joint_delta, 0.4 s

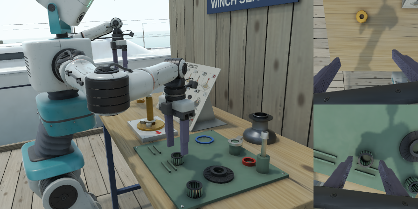R joints 113 97 -114 129 -93 90 -149, 301 -406 57, 0 0 -100, 3 -100 0, 65. L joints 109 64 -89 93 -80 108 -149, 450 379 219, 0 0 -100, 0 -100 0, 128. Torso joints 365. Base. Camera -129 -1034 429, 48 83 -28, 86 -51 -5

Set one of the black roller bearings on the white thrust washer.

R458496470495460440502500 B500500500
